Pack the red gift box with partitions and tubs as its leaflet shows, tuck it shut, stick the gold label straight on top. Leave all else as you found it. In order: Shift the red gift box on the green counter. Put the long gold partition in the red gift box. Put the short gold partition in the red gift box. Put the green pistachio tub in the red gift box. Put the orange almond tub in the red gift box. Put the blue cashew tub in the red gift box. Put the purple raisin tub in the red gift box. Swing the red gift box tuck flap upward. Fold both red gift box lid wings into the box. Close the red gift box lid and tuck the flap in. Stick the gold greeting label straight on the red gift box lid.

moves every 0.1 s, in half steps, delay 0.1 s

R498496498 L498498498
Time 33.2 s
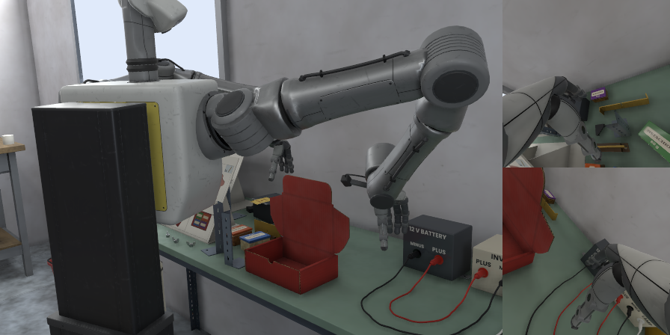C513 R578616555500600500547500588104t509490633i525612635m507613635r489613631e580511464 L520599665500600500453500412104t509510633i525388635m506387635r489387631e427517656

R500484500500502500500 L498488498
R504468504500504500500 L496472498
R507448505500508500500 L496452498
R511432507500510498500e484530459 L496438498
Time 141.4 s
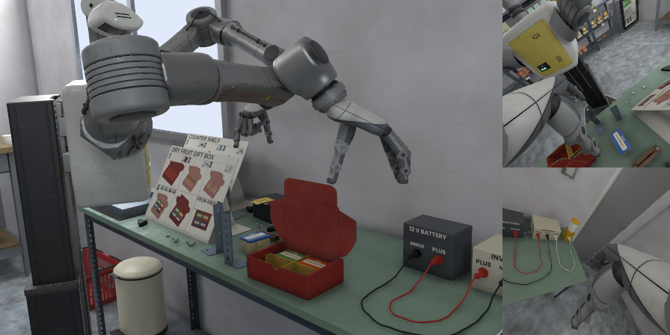C513 R550559484500600500600500491104t509490633i525612635m507613635r489613631e458509425 L498567641494599509586500552066t509505634i516393636m507453580r489456571e462480689

L489500515500490500500
L493500509
hold
hold
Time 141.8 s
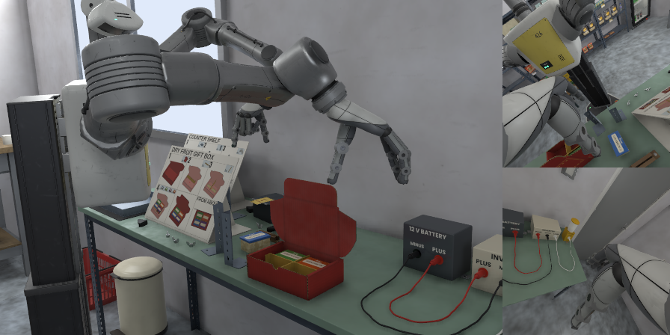C513 R550559484500600500600500491104t509490633i525612635m507613635r489613631e458508425 L496567644493599509582500557066t509505634i516393636m507453580r489456571e458480693

hold
L496518502
L496542502
L498564502e524528500
L498578502e530534497
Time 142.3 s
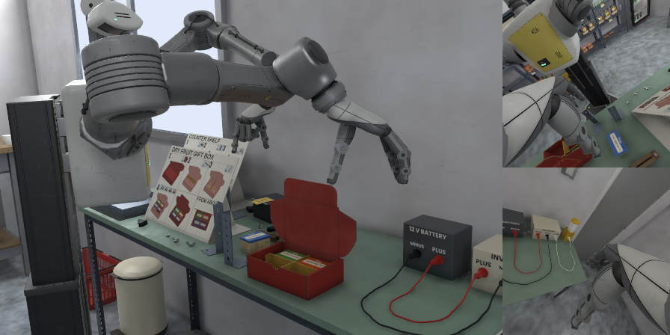C513 R550559484500600500600500491104t509490633i525612635m507613635r489613631e458508425 L496573644493599509582501557066t509505634i516393636m507453580r489456571e460483693

L496590500e534542499
L496600500e538550498
L496604502e538556498
L496602502e538560497
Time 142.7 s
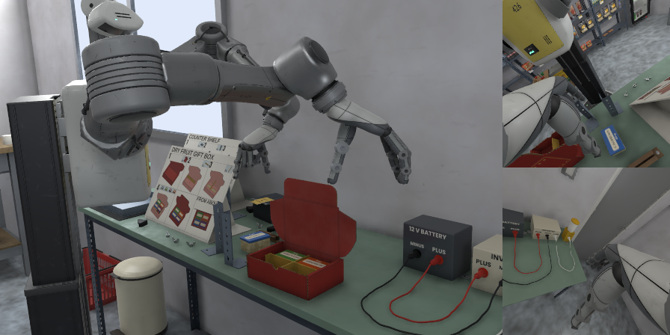C513 R550559484500600500600500491104t509490633i525612635m507613635r489613631e458509425 L496594644493599509582501557066t509505634i516393636m507453580r489456571e467492692

L496598502e534558495
L496592502e530556495
L496576502e524550496
L496558502e518540496
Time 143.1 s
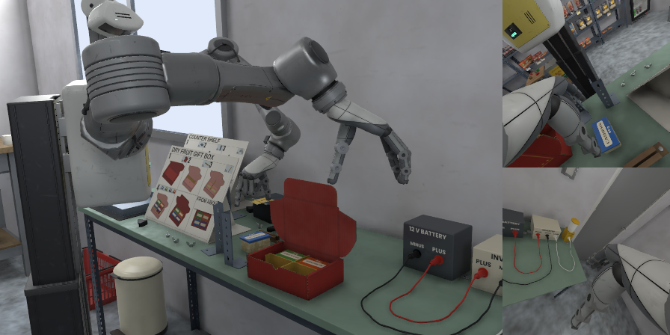C513 R550559484500600500600500491104t509490633i525612635m507613635r489613631e458509425 L496615644493599509582501557066t509505634i516393636m507453580r489456571e475505691

L496540502e512530497
L498526500e508518497
L498512500e506512497
Le502500498
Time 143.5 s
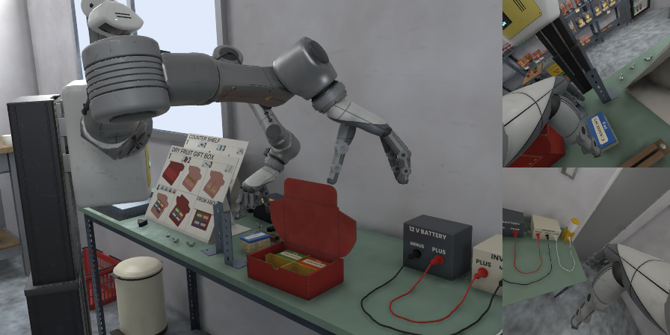C513 R550559484500600500600500491104t509490633i525612635m507613635r489613631e458509424 L496624644493599509582501557066t509505634i516393636m507453580r489456571e478511690

hold
hold
L498516502
L500534500
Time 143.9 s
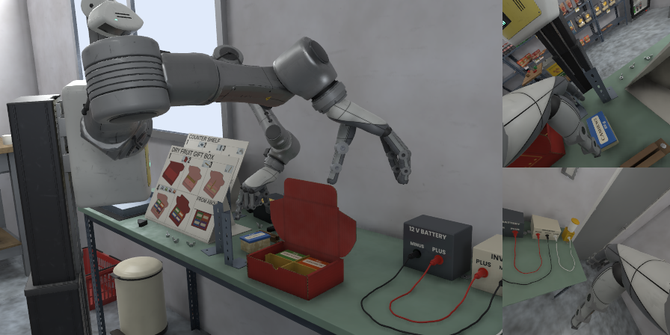C513 R550559484500600500600500491104t509490633i525612635m507613635r489613631e458509425 L496624644494599509582500557066t509505634i516393636m507453580r489456571e478511690

L502550500
L502560500e519546488
L498558500e517544488
L498546500e511534491
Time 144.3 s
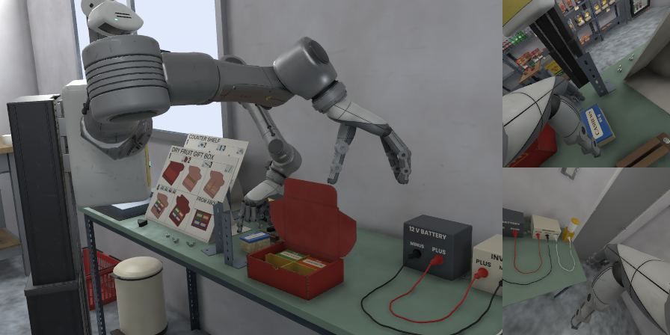C513 R550559484500600500600500491104t509490633i525612635m507613635r489613631e458508425 L497636644493599509582501557066t509505634i516393636m507453580r489456571e481519688

L498532500e507526493
L496520500e506520495
L498508502e500508500
L498502502e500504500
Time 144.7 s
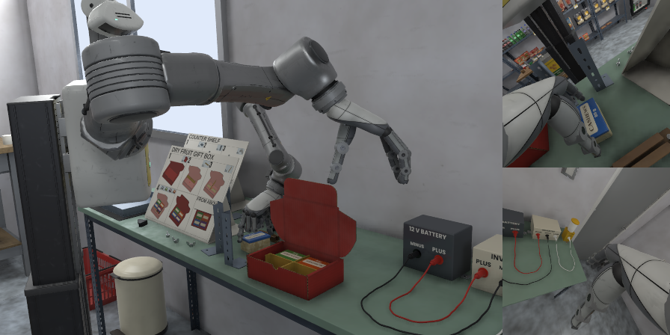C513 R550559484500600500600500491104t509490633i525612635m507613635r489613631e458509424 L497642644493599509582501557066t509505634i516393636m507453580r489456571e483525687

Le502502498
hold
Li500502500
Lt501497500i500505500
Lt501493500i500508500
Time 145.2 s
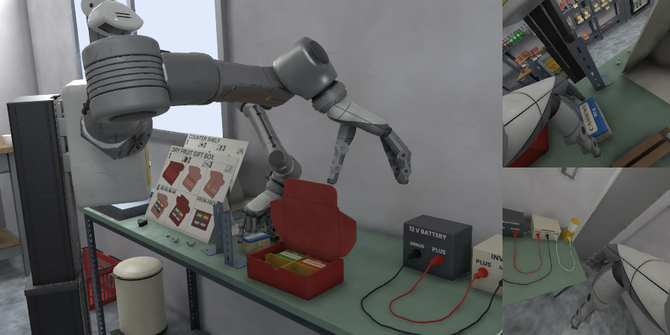C513 R550559484500600500600500491104t509490633i525612635m507613635r489613631e458509425 L497643644493599509582501557065t509505634i516395636m507453580r489456571e483525687

Lt502491500i500509500
Lt501491500i500504500
Lt500500499i500504500
Lt499499500i500505500
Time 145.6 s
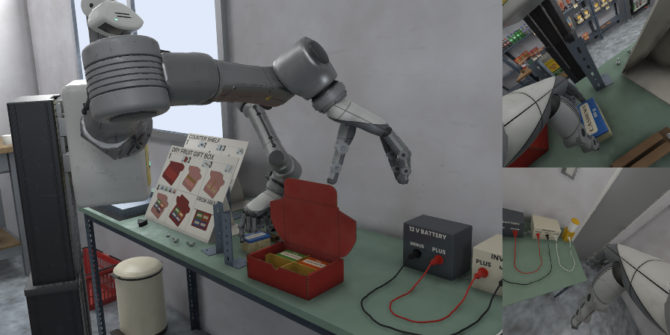C513 R550559484500600500600500491104t509490633i525612635m507613635r489613631e458509425 L497643644493599509582501557053t511497634i516401635m507453580r489456571e483525687

Lt500493501i501511501m500500497r500500497
Lt500485501i501513501
Lt500485501m500500496r500500497
Lt500484500i500513500m500500497r500500497
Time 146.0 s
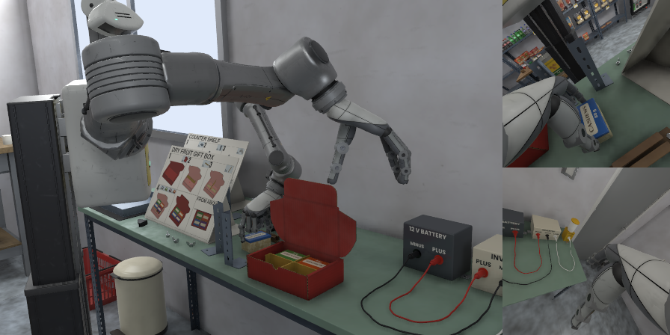C513 R550559484500600500600500491104t509490633i525612635m507613635r489613631e458508425 L497643644493599509582501557053t511498634i517404636m507453577r489456568e483525687

Lt500485500m500500497r500500497
Lt500486500m500500497r500500497
Lt500486500m500500497r500499497
Lt500486500m500500497r500499497
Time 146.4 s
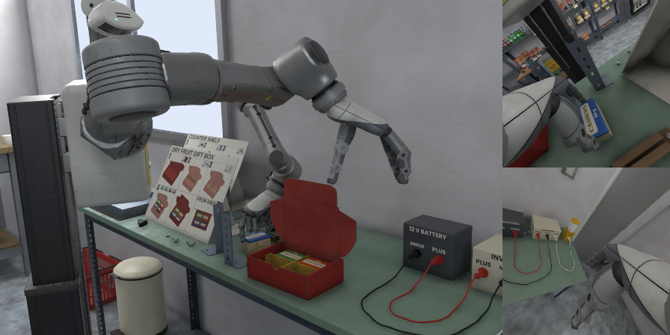C513 R550559484500600500600500491104t509490633i525612635m507613635r489613631e458509425 L497643644493599509582501557052t511497634i516404636m507453573r489456564e483525687

L498500500t500486500m500500497r500499497
Lt500486500m500500497r500499498
Lt500486501m500499497
Lt500486501r500499499
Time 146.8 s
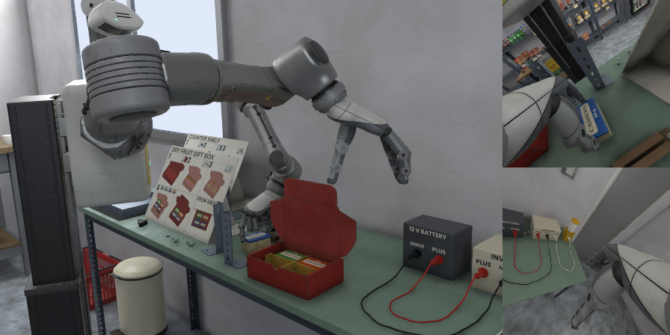C513 R550559484500600500600500491104t509490633i525612635m507613635r489613631e458508425 L497643644493599509582501557052t511497634i516404636m507453569r489454561e483526687

Lt500485501r500499499
Lt500485500
L498494500t500485500
L498484500t500485500
L498466502t500486500
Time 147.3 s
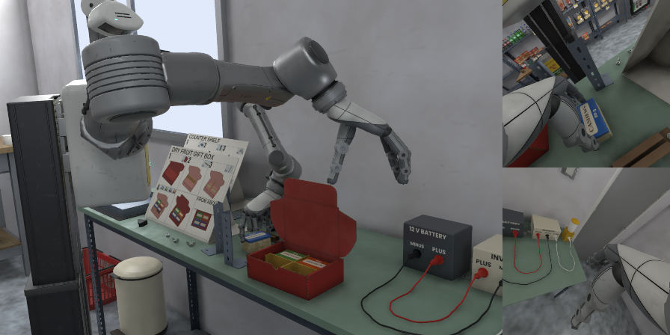C513 R550559484500600500600500491104t509490633i525612635m507613635r489613631e458508425 L497642644493599509582501557053t511497634i516404636m507452568r489453560e483525687

L498450502t500486500e491466507
L498432500t500486500e487452507
L498414500t500486500e481444510
L496404500t500486500e475436510
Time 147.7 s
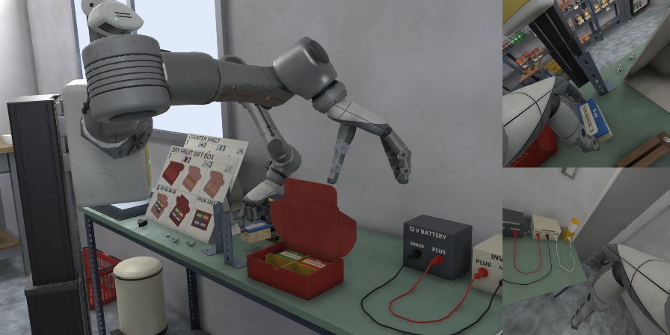C513 R550559484500600500600500491104t509490633i525612635m507613635r489613631e458508425 L497632644494599509582500557053t511497634i516404636m507452568r489453560e481517689

L496398502t500486501e473434509
L498396502t500486501e470436507
L498396500t500485501e469440507
L498396500t500485500e468444505
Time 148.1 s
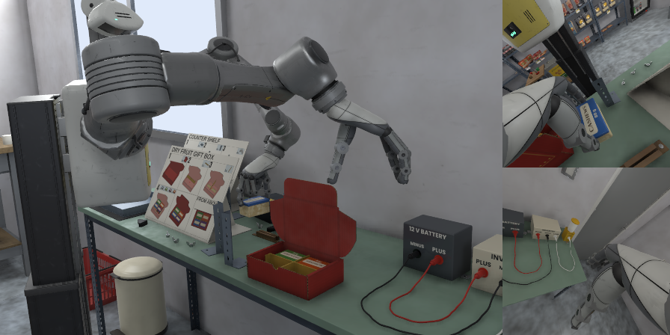C513 R550559484500600500600500491104t509490633i525612635m507613635r489613631e458509425 L497610644494599509582500557053t511497634i516404636m507452568r489453560e474502691

L498394500t500485500e468448503
L498396502t500486500e466448501
L498398502t500486500e468452499
L498408502t500486500e474460496
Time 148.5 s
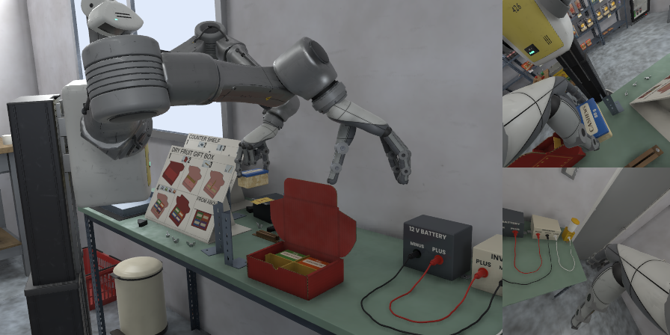C513 R550559484500600500600500491104t509490633i525612635m507613635r489613631e458509425 L497588644494599509582500557053t511497634i516404636m507452568r489453560e465490693

L500422502t500486500e480468496
L500440502t500486500e486478495
L498456500t500486500e492484497
L498474500t500486500e496492498
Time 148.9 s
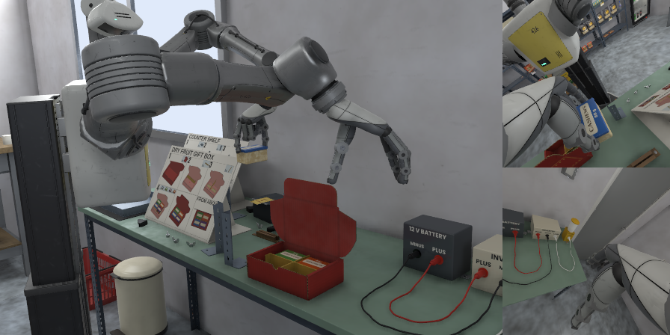C513 R550559484500600500600500491104t509490633i525612635m507613635r489613631e458509425 L497571644494599509582500557053t511497634i516404636m507452568r489453560e459482693

L498488502t500486500e502496496
L496498502500500500500t500486501
Lt500486501
Lt500485501
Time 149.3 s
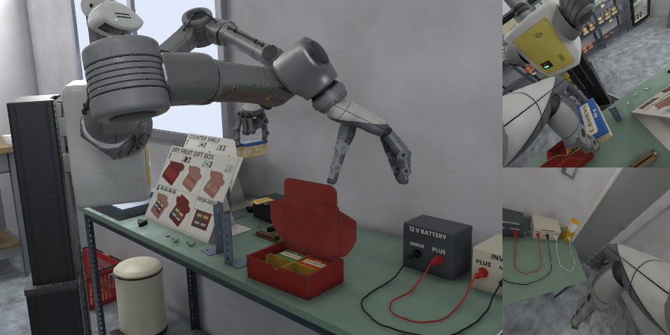C513 R550559484500600500600500491104t509490633i525612635m507613635r489613631e458509425 L497567644494599509582500557053t511497634i516404636m507452568r489453560e458480692

Lt500485500
L498498500t500486500
L499498492500508500500t500486500
L502498480500516500500t500486500
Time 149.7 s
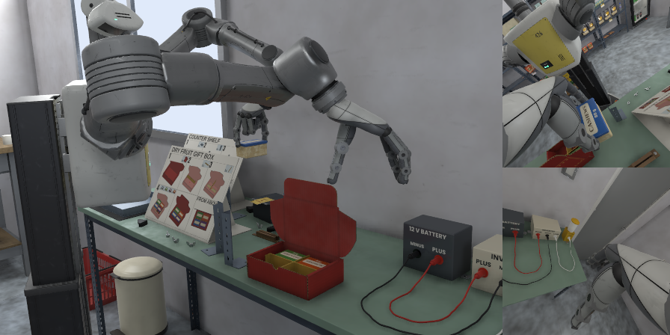C513 R550559484500600500600500491104t509490633i525612635m507613635r489613631e458509425 L497567643494599509583500556053t511497634i516404636m507452568r489453560e458480692

L503498470500522500500t500486500
L504498461500526500500t500486500
L506498455498532500500t500486500e544498456
L508498451498536500500t500486500e548498449
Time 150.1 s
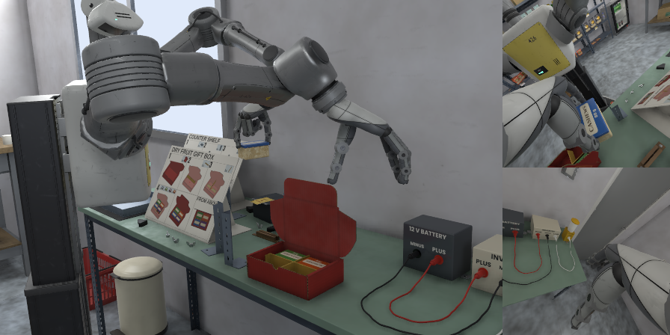C513 R550559484500600500600500491104t509490633i525612635m507613635r489613631e458509425 L498567636495599510592501540053t511497634i516404636m507452568r489453560e464481687

L507498449500538498500t500486500e547500447
L507500449500538498500t500486500e545504448
L507498449500538500500t500486501e543504444
L508498451500536500500t500486501e539506444
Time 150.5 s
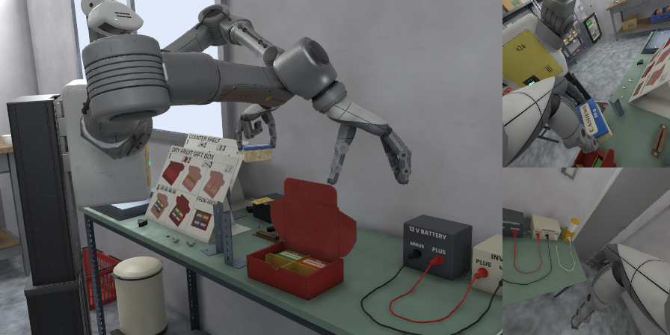C513 R550559484500600500600500491104t509490633i525612635m507613635r489613631e458508425 L501567624498599510599501512053t511497634i516404636m507452568r489453560e474480676

L508498451500536498500t500485501e537506444
L507498449500538498500t500485500e535506443
L507500449500538500500t500485500e533506441
L508500451498538500500t500486500e531508443
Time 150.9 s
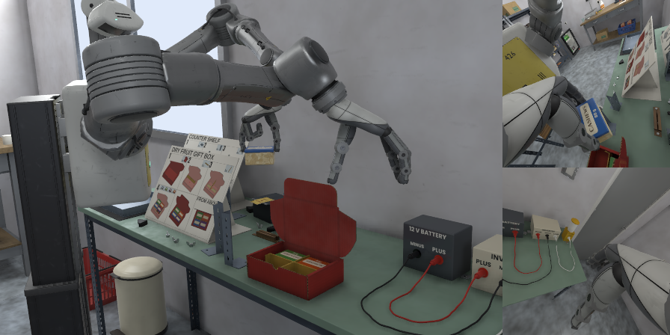C513 R550559484500600500600500491104t509490633i525612635m507613635r489613631e458509425 L504567613501599511599500484053t511497634i516404636m507452568r489453560e481481664

L508498451498536500500t499486500i501514500e527506443
L508498451500536498500t499486500
L507498449500538498500t500485500
L507498449500538500500t500485500
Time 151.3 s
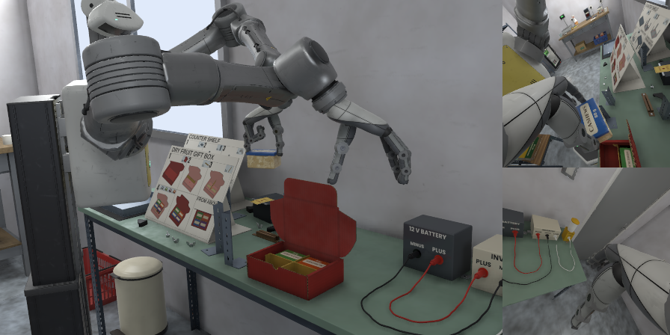C513 R550559484500600500600500491104t509490633i525612635m507613635r489613631e458508425 L506567602504599510590501457053t511497634i517404636m507452568r489453560e487482652

L508504451500538500500t499485500e519510442
L508514451500536498500t499486500e519514442
L504546457500530498500t499486500e525534449
L501578468498524498500t499485500e530552457
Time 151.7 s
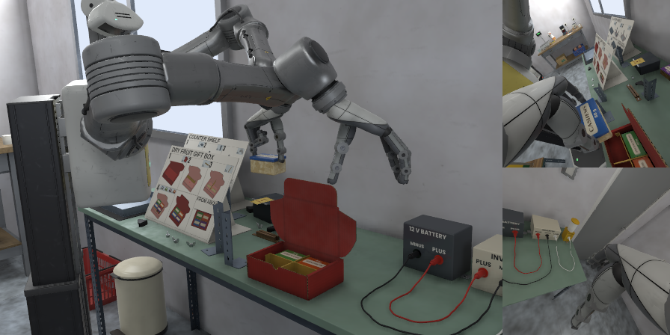C513 R550559484500600500600500491104t509490633i525612635m507613635r489613631e458508425 L508570591506599508575501434053t511497634i517404636m507452568r489453560e491484640

L499598484498514498500t500485500e531562469
L495604494t500485500e530568477
L494608501t500485500e526572481
L494606501t500485501e523572484
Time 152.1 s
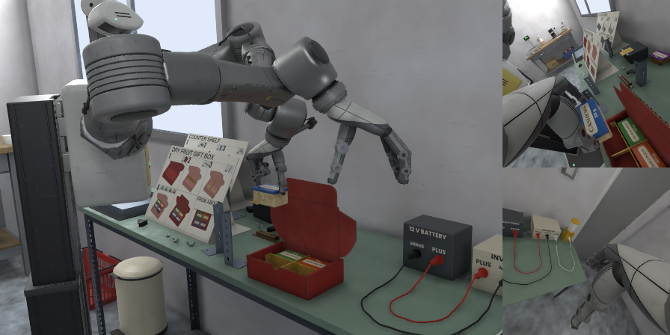C513 R550559484500600500600500491104t509490633i525612635m507613635r489613631e458508425 L509592587507599508569501427053t511497634i517404636m507452568r489453560e497496632

L494598501t500485501e520572482
L494588501t500485500e516566482
L494574501t500485500e511554487
L494556503t500485500
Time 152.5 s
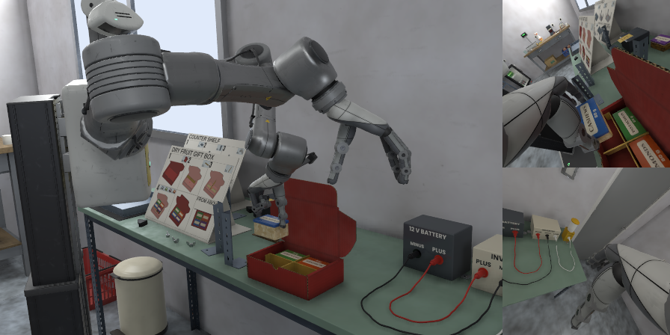C513 R550559484500600500600500491104t509490633i525612635m507613635r489613631e458508425 L508613586507599508569501428053t511497634i517404636m507452568r489453560e502511629

L496536502t500485500
L498520502t500485500
L496508500500500500500t500485500
Lt500485500
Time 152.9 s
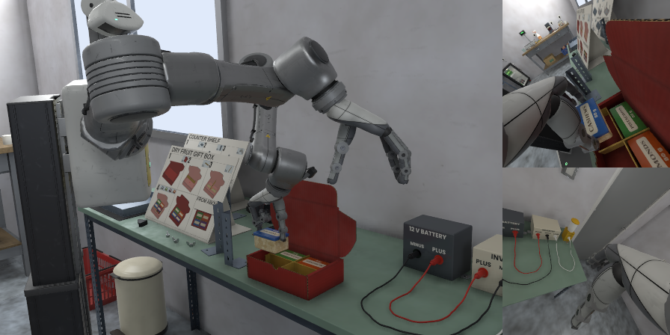C513 R550559484500600500600500491104t509490633i525612635m507613635r489613631e458508425 L508620586507599507569500428053t511497634i517404636m507452568r489453560e503518628

Lt500485500
Lt500485500
L498500502t500485500
L501516506498502500500t500485500
L501532508t500485501
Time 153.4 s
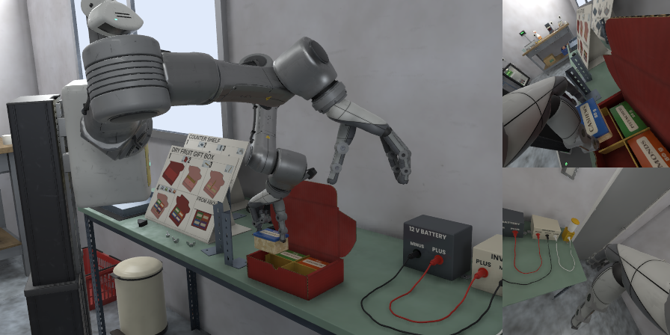C513 R550559484500600500600500491104t509490633i525612635m507613635r489613631e458508425 L508621586507599507569500428053t511497634i517404636m507452568r489453560e503519627

L501544508498502500500t500485501
L499550506t500485500e503538490
L498546502t500485500e501534490
L498540500t500485500e501534490
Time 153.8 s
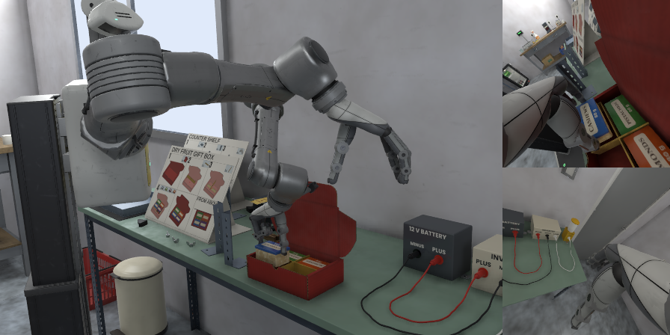C513 R550559484500600500600500491104t509490633i525612635m507613635r489613631e458508425 L508632588506600506568500427053t511497634i517404636m507452568r489453560e503526627

L496528500t500485500e501524490
L496516502t500485500
Lt500485500i500513500
Lt500485500
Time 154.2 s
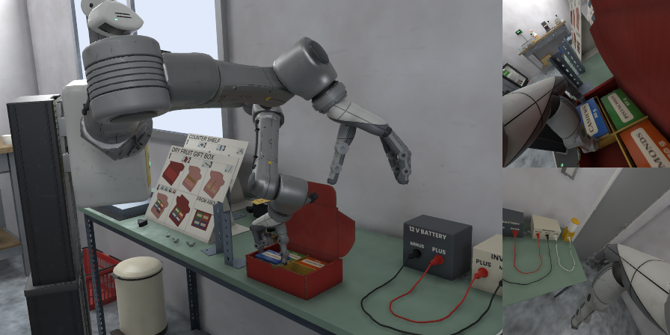C513 R550559484500600500600500491104t509490633i525612635m507613635r489613631e458508425 L508637587507600506568500427053t511497634i517404636m507452568r489453560e503531626

Lt500485501
Lt500485501
Lt500489500i500510500
Lt500496500i500503500
Lt500500499i500499500
Lt500501500
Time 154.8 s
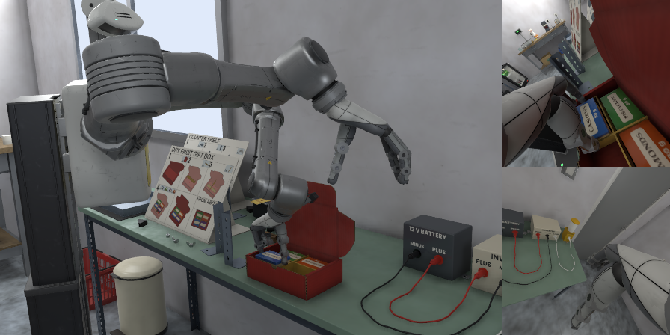C513 R550559484500600500600500491104t509490633i525612635m507613635r489613631e458508425 L509637587507600506568500427054t511498634i516404636m507452568r489453560e503531626

Li500499500
Li500499500
hold
Lt500499500i500498500
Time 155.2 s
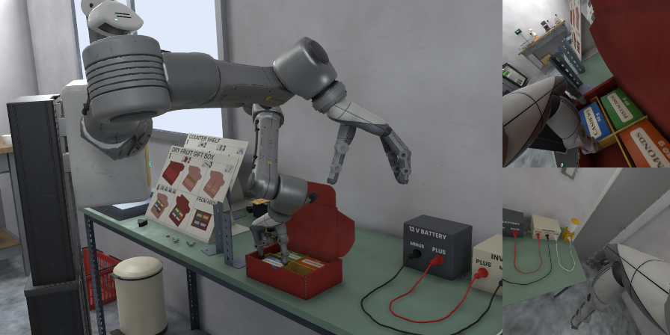C513 R550559484500600500600500491104t509490633i525612635m507613635r489613631e458508425 L508637587507600506568500427055t510499634i516404636m507452568r489453560e503531626

L498488502
L498474502
L498458502i500498500m500500501r500501501
L496444502t500501500i500497500m500501506r500502505
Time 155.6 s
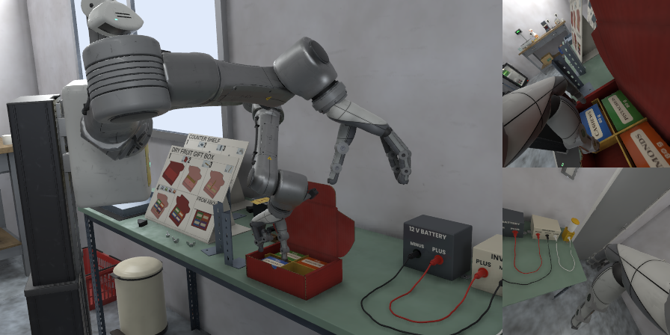C513 R550559484500600500600500491104t509490633i525612635m507613635r489613631e458508425 L509633587507600506568500427055t511498634i516402636m507452568r489453560e503529626

L496426500r500501506e497448506
L498414500m500500506r500501506e493434509
L498408498m500500506r500501506e491436509
L500406500m500500506e489440509
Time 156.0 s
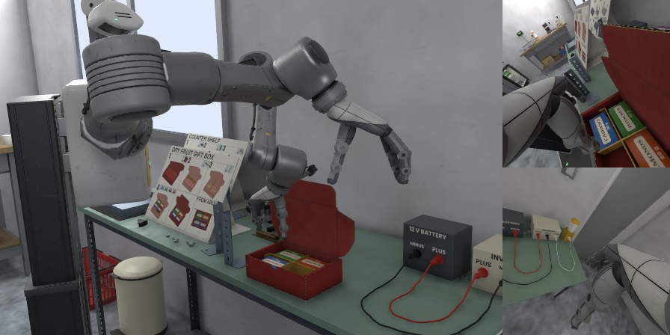C513 R550559484500600500600500491104t509490633i525612635m507613635r489613631e458508425 L509617587507600506568499427057t510499634i516399636m507452575r489455567e503517629

L500404500r500501503e487440507
L500404498e484440505
L498404498e484444503
L498406498502498500500e482446504
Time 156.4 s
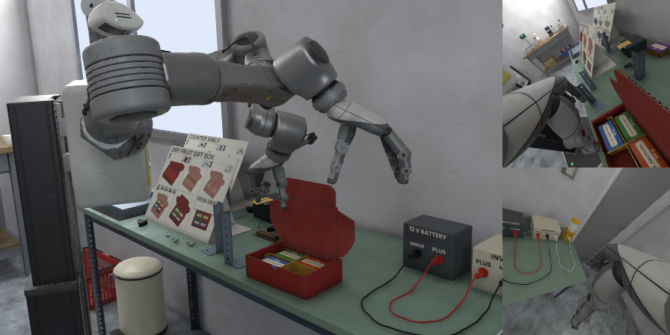C513 R550559484500600500600500491104t509490633i525612635m507613635r489613631e458508425 L509596587507600506568499426057t510499634i516399636m507453580r489457571e499503632

L498408500e480448502
L500410500e480452502
L500422500502500502500e484462497
L498436500e486470497
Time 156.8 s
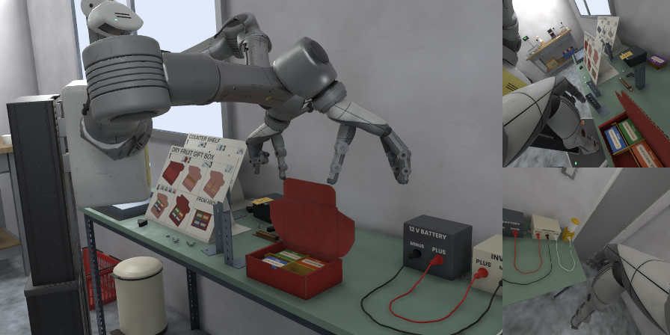C513 R550559484500600500600500491104t509490633i525612635m507613635r489613631e458508425 L509576586508599506568499427057t510499634i516399636m507453580r489457571e495490634

L498454500e490480497
L498468500e494486497
L498482502
hold
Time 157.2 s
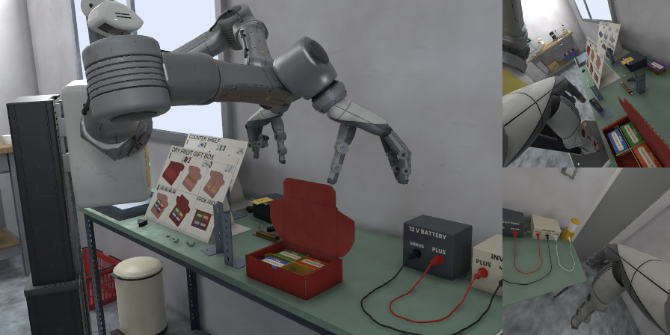C513 R550559484500600500600500491104t509490633i525612635m507613635r489613631e458508425 L509567586507599507568500427057t510499634i516399636m507453580r489457571e492484634

hold
hold
hold
L498498502500496496500
L505498506499490492500e505510510
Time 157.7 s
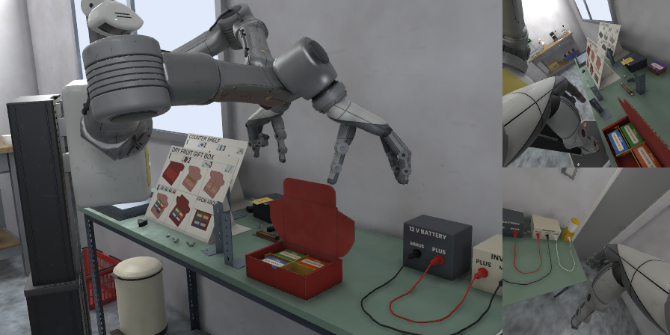C513 R550559484500600500600500491104t509490633i525612635m507613635r489613631e458508425 L509567586507599507569500427057t510499634i516399636m507453580r489457571e492484634

L509498513499486490500e506516522
L516498519499480486500e505518530
L520496522498472480500e505522538
L524494526498464476500e504526546
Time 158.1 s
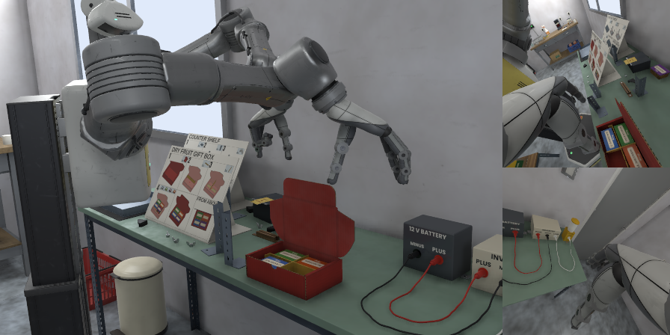C513 R550559484500600500600500491104t509490633i525612635m507613635r489613631e458508425 L513567589516598508577493437057t510499634i516399636m507453580r489457571e492486639

L527494532497456472500e503530554
L530494539497448470500e500534562
L533494549495442470500e496538571
L531496557495434468500e493544575
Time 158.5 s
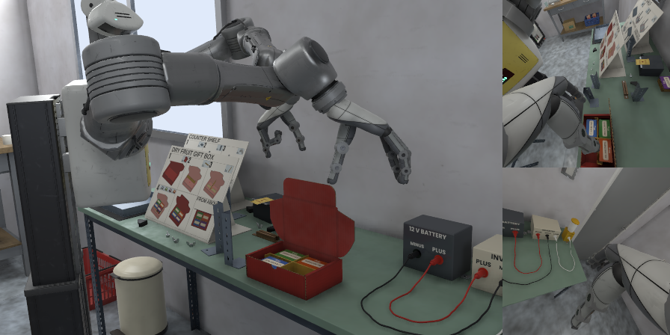C513 R550559484500600500600500491104t509490633i525612635m507613635r489613631e458508425 L521566596532594515591474468057t510499634i516399636m507453580r489457571e492492651

L532496565495426468500e487548580
L531496573495420468500e481552582
L528496582495412468500e474556587
L522498588495406468500e466556588
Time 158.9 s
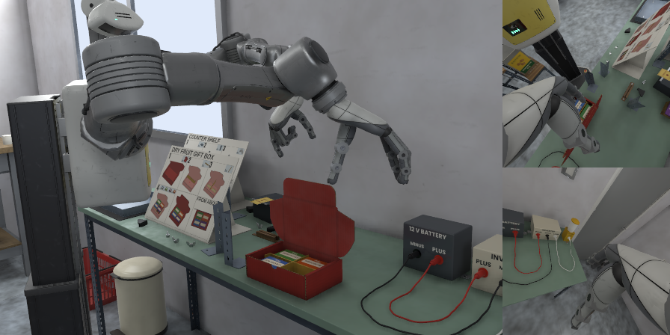C513 R550559484500600500600500491104t509490633i525612635m507613635r489613631e458508425 L529565612540586533585452522057t510499634i516399636m507453580r489457571e489501669

L519500595493400470500e458554586
L513502599491396473500e451552583
L508502604490394475500e443552582
L504502606490392475500e435548578
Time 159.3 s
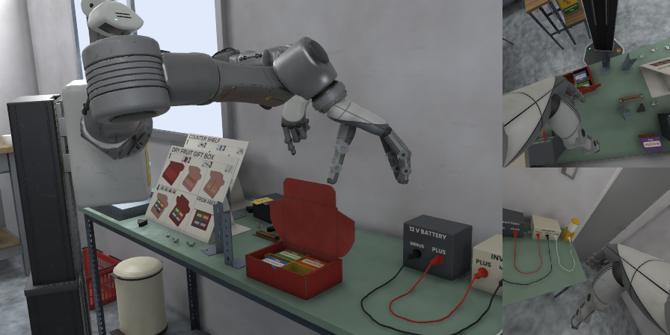C513 R550559484500600500600500491104t509490633i525612635m507613635r489613631e458509425 L533565633523581554534442574057t510499634i516399636m507453580r489457571e480513688

L498504609490390477500e430548573
L494502609488390477500e426544567
L492500607488392477500e425536559
L488498606488396477500e421528554
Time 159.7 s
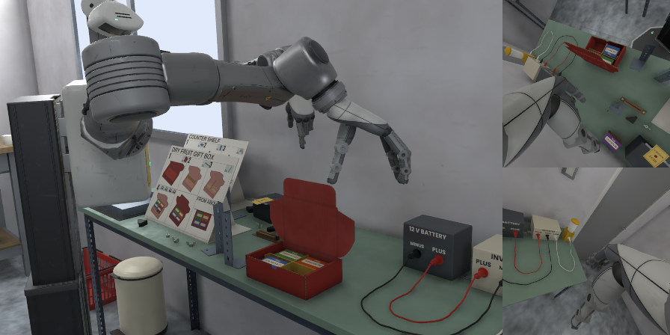C513 R550559484500600500600500491104t509490633i525612635m507613635r489613631e458509424 L532566657491585552457450575057t510499634i516399636m507453580r489457571e465523705

L485496604486400477500e420524548
L483492600488406475500e421522541
L481488594488412475500e427514533
L480486588488418475500e432510526
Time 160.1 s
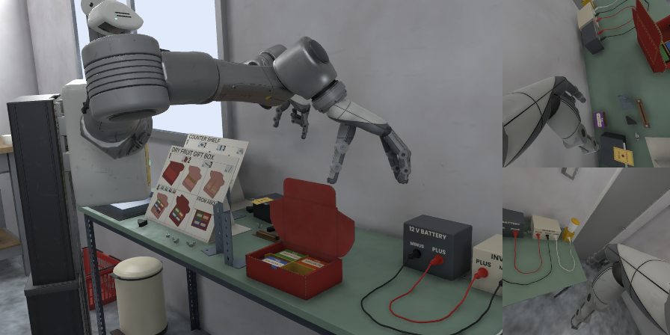C513 R550559484500600500600500491104t509490633i525612635m507613635r489613631e458508424 L528565678476593528409468527057t510499634i516399636m507453580r489457571e447528716

L482482584490424475500e436506522
L481478576492432475500
L482480568494442476500
L483478558494450478500
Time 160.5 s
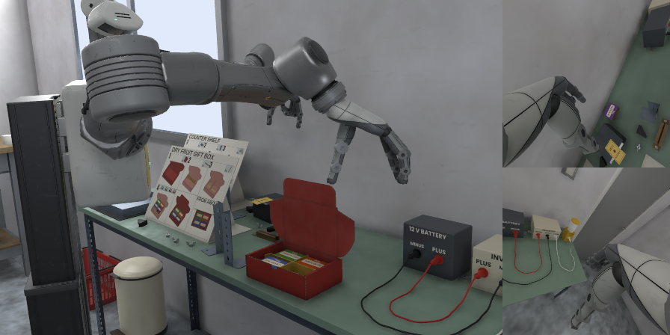C513 R550559484500600500600500491104t509490633i525612635m507613635r489613631e458509425 L525561695484598508404486476057t510499634i516399636m507453580r489457571e431528721

L483480550494458480500
L486482541497466484500
L487484531497474488500
L490486521499480490500
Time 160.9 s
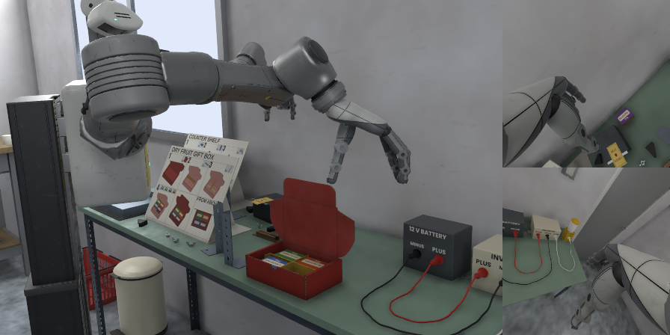C513 R550559484500600500600500491104t509490633i525612635m507613635r489613631e458508425 L523557705496600501414497449057t510499634i516399636m507453580r489457571e421526723

L493492513499488494500
hold
hold
hold
hold
